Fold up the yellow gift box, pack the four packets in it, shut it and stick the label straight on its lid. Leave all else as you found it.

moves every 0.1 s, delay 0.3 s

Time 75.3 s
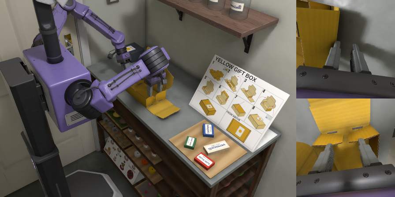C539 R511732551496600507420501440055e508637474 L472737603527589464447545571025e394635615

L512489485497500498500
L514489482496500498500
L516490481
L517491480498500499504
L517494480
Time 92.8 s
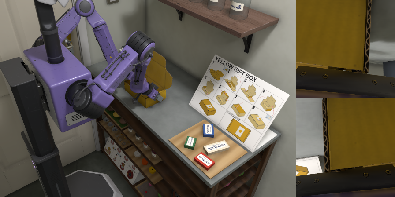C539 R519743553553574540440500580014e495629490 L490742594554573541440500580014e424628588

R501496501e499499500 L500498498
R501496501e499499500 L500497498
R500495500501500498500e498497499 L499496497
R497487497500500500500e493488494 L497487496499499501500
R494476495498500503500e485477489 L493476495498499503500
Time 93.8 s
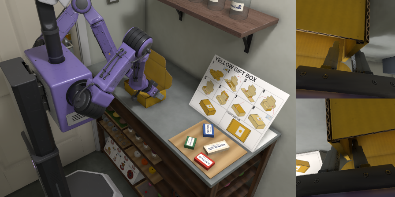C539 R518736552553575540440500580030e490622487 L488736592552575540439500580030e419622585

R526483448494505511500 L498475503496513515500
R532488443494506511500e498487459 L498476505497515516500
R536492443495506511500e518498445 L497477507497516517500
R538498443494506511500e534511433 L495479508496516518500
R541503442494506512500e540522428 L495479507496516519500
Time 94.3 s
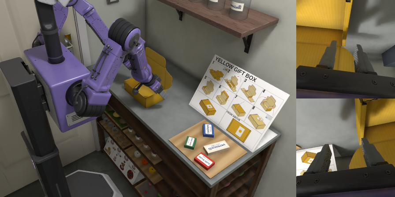C539 R521724538545584532442500582068e481610475 L484722591543585532447495585040e408611579

R541506441493506512500e537529431 L496479507496516519500
R542507442493506512500e530532438 L496478507497516519500
R541507443493505512500e523533447 L496478509497516518500
R541507443493505512500e518532455 L497479510497516518500
R541507443493506512500e514530464 L500481510496517515500
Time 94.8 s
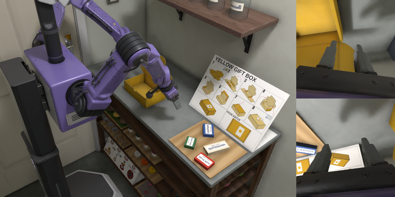C539 R536722516533592522450497586068e491613449 L483713594526594520469489594040e399616596

R542507443493506511500e513528472 L502484509496518512500
R542506442493506511500e512526479 L504487508496520507500
R542505443493506511500e512524486 L505489507495521502500
R542504443493506511500e513523493 L506491507495522499500
R541504445493506511500e515523499 L506492508494522498500
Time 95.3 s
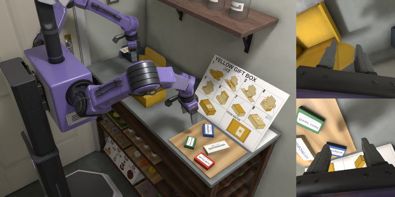C539 R553724493519597512457497590068e499626430 L482704598507599511495489599040e400621602

R536504452494505509500 L508492507494523498500
R529503462495504507500 L508493507494523498500
R518502476 L509493507494523498500
L508493507494522497500
L508493508494522497500
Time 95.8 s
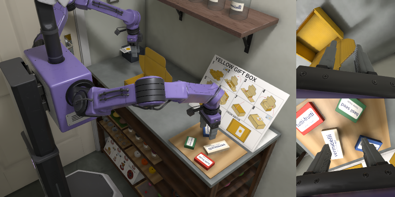C539 R570726470504600502464499593068e505636426 L485700601509600502526496597040e399627608

L508493508495522497500
L509494507495523497500
L509494507494523498500
L509493507494523498500
L508494507494521498500
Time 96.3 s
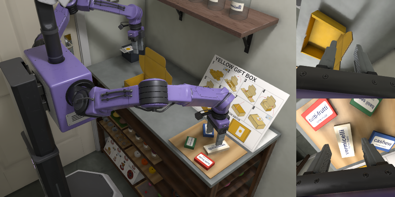C539 R574726464500600500466500594068e506638428 L488697604511599490555502583040e399633612

L505496505496515498500
hold
hold
hold
hold
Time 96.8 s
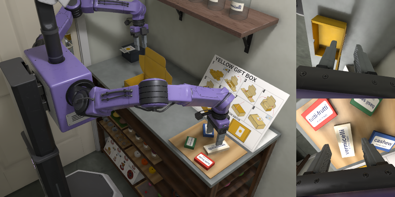C539 R574727464500600500466500594068e506638428 L492695607509597479578506563040e403638613

hold
L500500500
L500499499
L499498499
hold
L499499499
hold
L500500500
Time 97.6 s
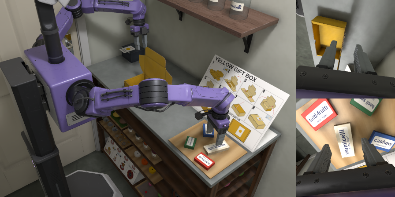C539 R574727464500600500466500594068e506638428 L492695607509597479579506561040e403638613

hold
R500502500
R503510500
R505520500
R508529501
R509534501
R509532502
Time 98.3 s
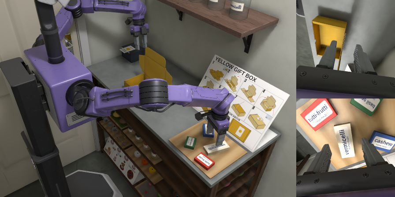C539 R575728464500600500466500594068e507638428 L492694607509597479579506561040e403638613

R507527502
R506521502
R504517501
R503511501
hold
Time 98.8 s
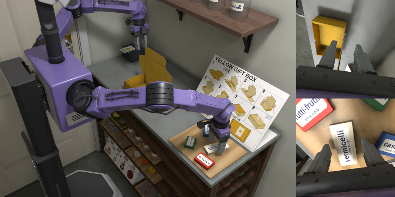C539 R578741465500600500466500594068e511645433 L492694607509597479579506561040e403638613

hold
R500500500500500500497
hold
R499500500500500500497
hold
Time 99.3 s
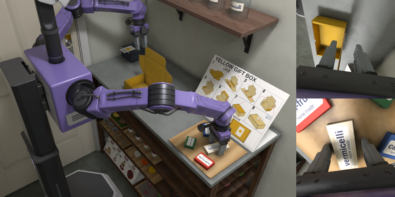C539 R579744465500600500466500594068e513647434 L492694607509597479579506561040e403638613

R500500500500500500497
hold
R500500500500500500497
hold
R499500500500500500497
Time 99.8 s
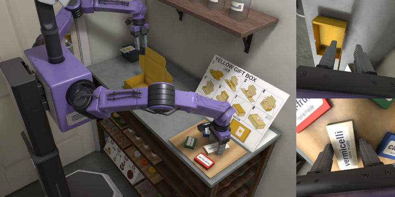C539 R579744465500600500466500594059e513647434 L492694607509597479579506561040e403638613

hold
R500499499500500500497
hold
R500500500500500500497
R500500500
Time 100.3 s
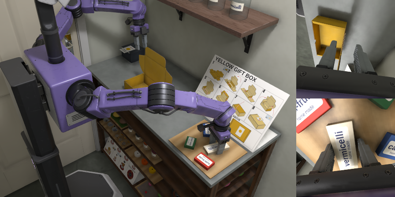C539 R579744465500600500466500594049e513647434 L492694607509597479579506561040e403638613

R500500500500500500497
hold
R500500500500500500497
hold
hold
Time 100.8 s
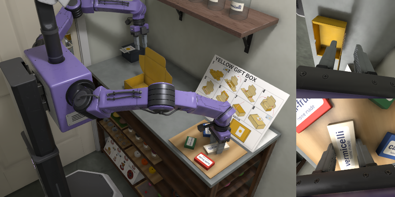C539 R579744465500600500466500594044e513647434 L492694607509597479579506561040e403638613

hold
R500498500
R500488500e497497495
R499475501e494491492
R497461503
R493453507
R484457516500499500500
R474465527500498500500
R464478537500497501500e488477503
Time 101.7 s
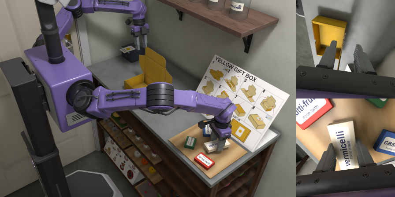C539 R579738465500600500466500594044e511645432 L492694607509597479579506561040e403638613

R457487545500496501500e490479507
R453493549500496501500e492480512
R451496550500495500500e492480516
R451496551500495500500e493481520
R451497551500496500500e493482523
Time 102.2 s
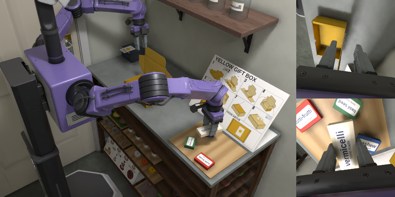C539 R569725476500600500464500593044e506635432 L492694607509597479579506561040e403638613

R451497551500496501500e494483526
R450497551500496501500e494484529
R450497551501496501500e493485531
R451497551501496501500e493486533
R452497551501496500500e492488535 Le500503502
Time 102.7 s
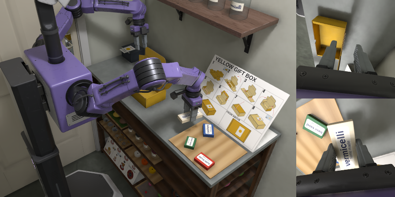C539 R549723497501600499458501591044e503626440 L492694607509597479579506561040e403638613

R452497552500495500500e492490538
R453499553500495500500e492493541
R455500555500496501500e492497544
R458502557501496501500e491500546
R460503558501496501500e491504548
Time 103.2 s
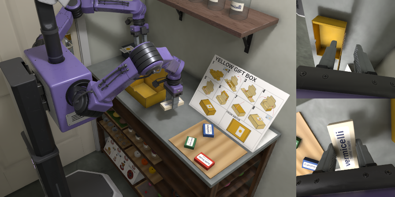C539 R529722518501600500453501588044e500621455 L492694606509597479579506561040e403639614

R461504559501496500500e490507549
R462505560501496500500
R463505560501495500500
R463505561501495500500
R464505561501496500500
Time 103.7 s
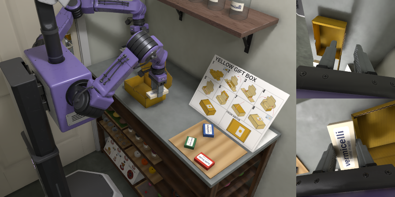C539 R512723541500600499448501585044e496620474 L492694607509597479579506561040e403639614

R465505559501496500500e483523546
R469505552501496500500e486523539
R475504541
R485502526
R493500513
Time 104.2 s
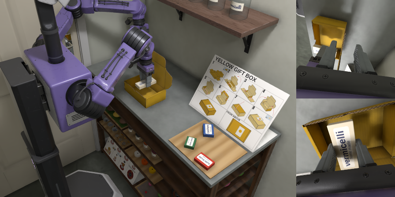C539 R497725565500600499443501582044e489627494 L492694607509597479579506561040e403639614

hold
hold
hold
hold
hold
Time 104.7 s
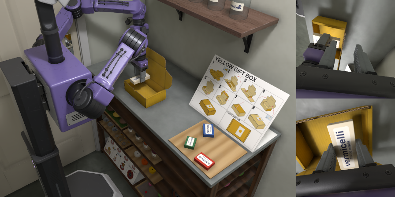C539 R490726576500600500441500580044e486632502 L492694607509597479579506561040e403639614

hold
R501499499
hold
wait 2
R501511500
R501522500500499500500
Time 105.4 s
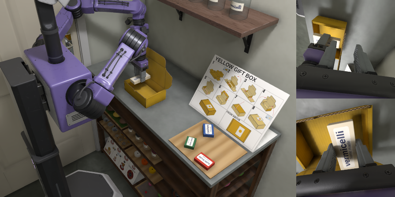C539 R491726576500600500441500580044e486632502 L492694607509597479579506561040e403639614

R502535501
R502540502
R502539501
R501532500500499500500
R501524500
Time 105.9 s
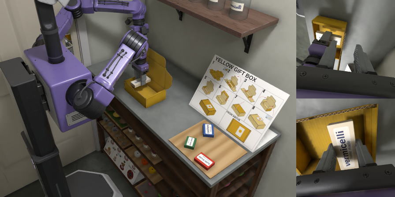C539 R491733576500600500440500580044e487635504 L492694607509597479579506561040e403639614

R500517500
R500511499
R500505500500500500514
hold
hold
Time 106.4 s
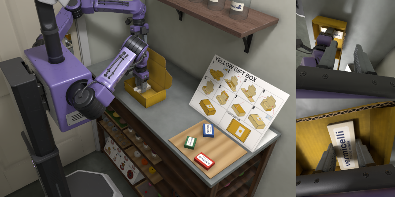C539 R492745577500600500439500579044e487642508 L492694607509597479579506561040e403639614

hold
R500497500
R499485499
R498470498e501483489
R497456496
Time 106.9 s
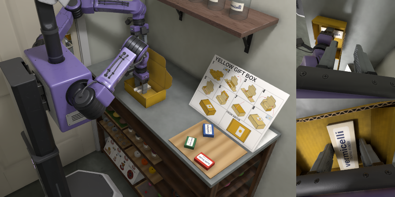C539 R492746577500600500439500579058e487643508 L492694607509597479579506561040e403639614

R498448494500500500515
R504451486500498500500
R511460477500495500500
R521475463500491500500
R530486452499489501500e524483456
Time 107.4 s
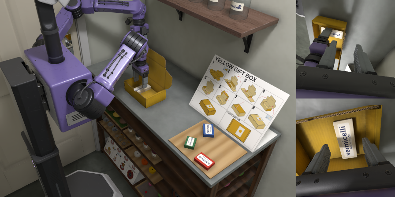C539 R491732575500600500439500580073e487635504 L492694607509597479579506561040e403639614

R537493443499487501500e528488450
R540497440499486501500e528491446
R540498438500486500500e525494444
R540499439500486500500e523497443
R541499439499486500500e520501443
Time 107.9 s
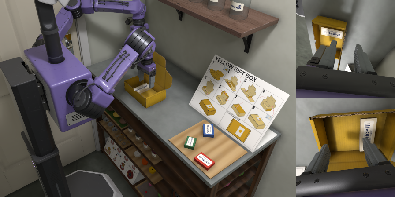C539 R501723559500600500429500571073e493626489 L492694607509597478579506561040e403639614

R544500440499486500500e518505444
R547501443499486500500e517510447
R551503446499486500500e516514450
R555504451499486500500e515519456
R558505454499486500500
